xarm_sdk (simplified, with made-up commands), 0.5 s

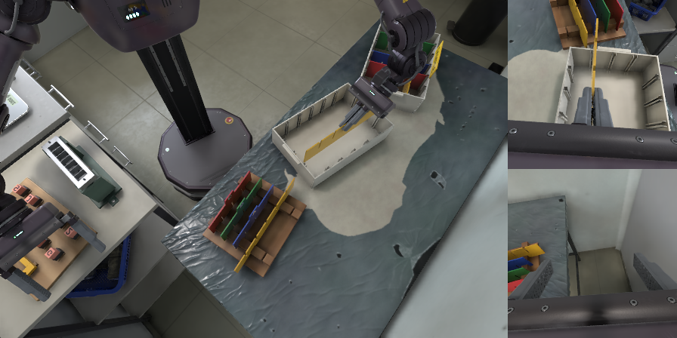R 600 -357 290, 75 23 -63, 28 -96 -1, 110. L 537 342 153, 9 -73 -68, -99 -12 0, 2. Base. Camera 816 -54 825, -39 15 -91, 47 88 -5
right.set_servo_cartesian([599.9, -356.8, 289.5, -178.8, -51.2, 15.3])
right.set_gripper_position(850)
left.set_servo_cartesian([537.4, 341.7, 153.5, -179.7, -46.9, -83.4])
left.set_gripper_position(19)
base.move(0.0, 0.0, 0.0)

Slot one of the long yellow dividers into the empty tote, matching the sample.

right.set_servo_cartesian([600.0, -356.6, 289.5, -178.9, -51.2, 15.3])
left.set_servo_cartesian([542.0, 346.9, 144.2, -180.1, -46.1, -84.4])
left.set_gripper_position(0)
